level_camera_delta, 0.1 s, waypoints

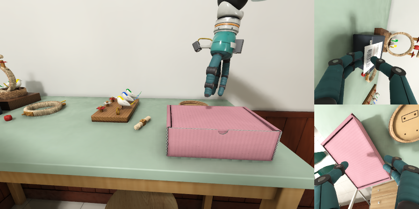R 156 96 400, -13 98 -13, 55 18 82, 84, tips 0 -53 146, 12 49 147, -12 47 146. L -683 142 400, 3 57 82, 4 -82 57, 18, tips 0 18 146, 12 -17 147, -12 -17 147. Base. Head 5 19. Camera 225, 0 33 95, 100 0 0

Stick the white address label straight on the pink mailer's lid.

R500500499500500501497t500504500i500500500m500499500 L500500506500500499501t500500500i500500500m500500500 B500500500 E498499
